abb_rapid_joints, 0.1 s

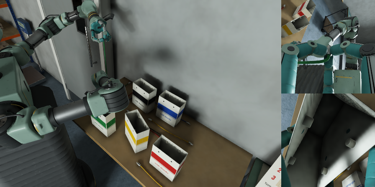R joints 104 17 -115 111 -106 77 -131, 427 -40 1000, 0 0 -100, 95 32 0, 81, tips 0 -56 146, 37 24 146, -38 25 146. L joints 100 46 -72 87 -56 76 -64, 515 90 1372, -1 -94 -34, 8 -34 94, 6, tips 0 13 133, 10 -5 133, -9 -4 132. Torso joints 451. Base. Camera 227 -730 1801, 40 62 -68, 87 -49 6
T_ROB_R: MoveAbsJ [104.1,16.6,-115.5,110.6,-105.9,77.3,-130.7], vmax, fine, tool0;
T_ROB_R: g_MoveTo 81.5;
T_ROB_R: Set_thumb [0.0,-56.2,146.4];
T_ROB_R: Set_index [37.2,24.1,146.0];
T_ROB_R: Set_middle [-38.3,24.8,146.1];
T_ROB_L: MoveAbsJ [100.0,46.0,-71.6,86.9,-55.9,76.3,-63.8], vmax, fine, tool0;
T_ROB_L: g_MoveTo 6.4;
T_ROB_L: Set_thumb [0.0,12.5,132.6];
T_ROB_L: Set_index [9.7,-4.6,132.6];
T_ROB_L: Set_middle [-9.4,-4.1,132.3];
Set_torso [450.7];
Set_base [0.0,0.0,0.0];

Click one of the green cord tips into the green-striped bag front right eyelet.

T_ROB_R: MoveAbsJ [106.8,17.5,-113.8,110.8,-104.1,79.2,-129.0], vmax, fine, tool0;
T_ROB_R: g_MoveTo 64.0;
T_ROB_R: Set_thumb [0.0,-42.2,145.5];
T_ROB_R: Set_index [32.3,15.4,144.5];
T_ROB_R: Set_middle [-33.0,17.1,145.1];
T_ROB_L: MoveAbsJ [100.0,46.0,-71.6,87.0,-55.9,76.2,-63.8], vmax, fine, tool0;
T_ROB_L: g_MoveTo 9.0;
T_ROB_L: Set_thumb [0.0,-4.7,119.2];
T_ROB_L: Set_index [-14.6,8.4,109.4];
T_ROB_L: Set_middle [14.5,7.7,109.9];
Set_base [0.1,-0.1,0.0];
